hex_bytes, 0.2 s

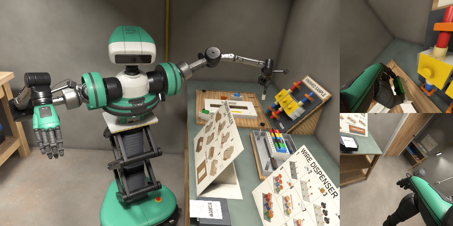R -368 516 687, 0 100 0, 46 0 -89, 96, tips 15 -12 123, 21 106 124, 4 106 125, -13 107 122, -28 104 102. L 634 652 1486, 0 100 -1, -34 -1 -94, 25, tips 15 -19 124, 15 -74 125, 7 -45 63, -10 -42 56, -22 -42 51. Base. Camera 826, 1 49 87, 100 -3 0

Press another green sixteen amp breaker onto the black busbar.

80080080080080080000080080080080080080080080080080080080080080080088CA7F7C47F77FCA07E5C80E7B87E080E84A7D9800800800800800800800800800800800800
